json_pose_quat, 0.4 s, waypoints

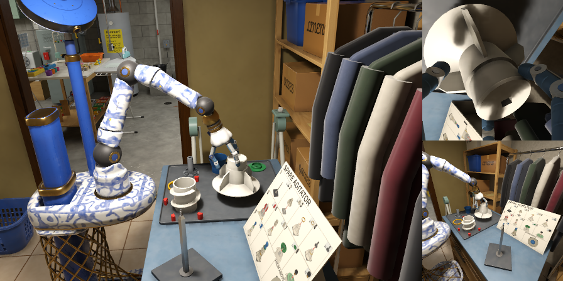R 566 -25 183, 41 -2 -91, 91 -6 41, 93, tips 0 -67 146, 45 18 149, -45 17 149. Base. Camera 456 -1265 803, 2 92 -39, 100 -4 -4
{"arm": {"position": [0.566, -0.025, 0.183], "rotation": [0.152, 0.712, 0.670, 0.144], "gripper": 0.093, "thumb": [0.000, -0.067, 0.146], "index": [0.045, 0.018, 0.149], "middle": [-0.045, 0.017, 0.149]}, "base": [0.000, 0.000, 0.000]}

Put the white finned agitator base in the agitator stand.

{"arm": {"position": [0.566, -0.025, 0.230], "rotation": [0.153, 0.712, 0.670, 0.146], "gripper": 0.079, "thumb": [0.000, -0.067, 0.147], "index": [0.021, 0.015, 0.145], "middle": [-0.019, 0.013, 0.145]}}
